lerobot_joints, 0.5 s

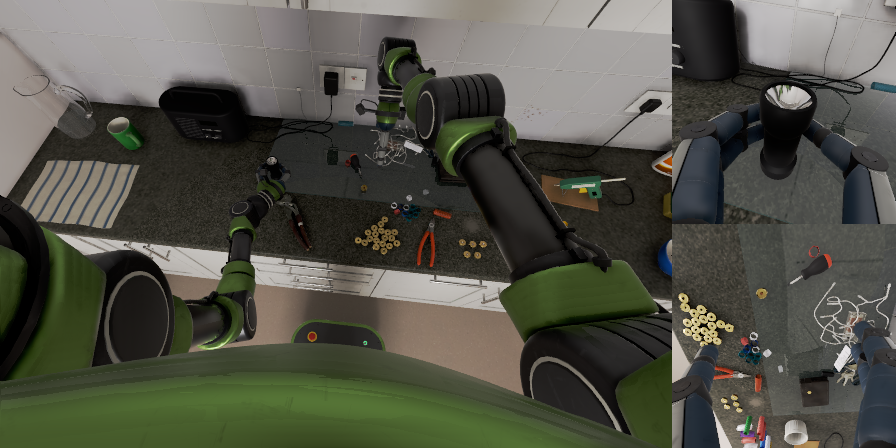R joints -13 72 2 9 -113 14, 680 -64 220, -1 0 -100, 100 0 -1, 126, tips 0 -75 146, 12 74 147, -12 74 147. L joints 16 2 68 94 -45 -6, 656 289 73, 95 17 -27, 19 -98 3, 28, tips 0 23 144, 12 -22 146, -12 -23 146. Torso joints 815. Camera 95 8 898, 41 5 -91, 11 -99 0
{"right_j1.pos": -13.2, "right_j2.pos": 71.8, "right_j3.pos": 2.3, "right_j4.pos": 9.1, "right_j5.pos": -113.2, "right_j6.pos": 13.9, "right_grip.pos": 100, "right_thumb_x.pos": 0.0, "right_thumb_y.pos": -74.8, "right_thumb_z.pos": 145.6, "right_index_x.pos": 11.5, "right_index_y.pos": 73.6, "right_index_z.pos": 146.7, "right_middle_x.pos": -11.5, "right_middle_y.pos": 73.6, "right_middle_z.pos": 146.7, "left_j1.pos": 15.8, "left_j2.pos": 2.3, "left_j3.pos": 68.0, "left_j4.pos": 94.4, "left_j5.pos": -45.5, "left_j6.pos": -6.1, "left_grip.pos": 22, "left_thumb_x.pos": 0.0, "left_thumb_y.pos": 22.6, "left_thumb_z.pos": 144.4, "left_index_x.pos": 11.5, "left_index_y.pos": -22.2, "left_index_z.pos": 145.8, "left_middle_x.pos": -11.5, "left_middle_y.pos": -23.4, "left_middle_z.pos": 146.1, "t1.pos": 814.9}

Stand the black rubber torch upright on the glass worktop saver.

{"right_j1.pos": -13.2, "right_j2.pos": 71.7, "right_j3.pos": 2.3, "right_j4.pos": 9.1, "right_j5.pos": -113.3, "right_j6.pos": 13.9, "right_grip.pos": 100, "right_thumb_x.pos": 0.0, "right_thumb_y.pos": -74.8, "right_thumb_z.pos": 145.6, "right_index_x.pos": 11.5, "right_index_y.pos": 73.6, "right_index_z.pos": 146.8, "right_middle_x.pos": -11.5, "right_middle_y.pos": 73.6, "right_middle_z.pos": 146.8, "left_j1.pos": 15.8, "left_j2.pos": 2.3, "left_j3.pos": 68.0, "left_j4.pos": 94.4, "left_j5.pos": -45.4, "left_j6.pos": -6.1, "left_grip.pos": 37, "left_thumb_x.pos": 0.0, "left_thumb_y.pos": 34.9, "left_thumb_z.pos": 144.5, "left_index_x.pos": 11.5, "left_index_y.pos": -35.4, "left_index_z.pos": 146.0, "left_middle_x.pos": -11.5, "left_middle_y.pos": -34.6, "left_middle_z.pos": 146.3, "t1.pos": 814.9}
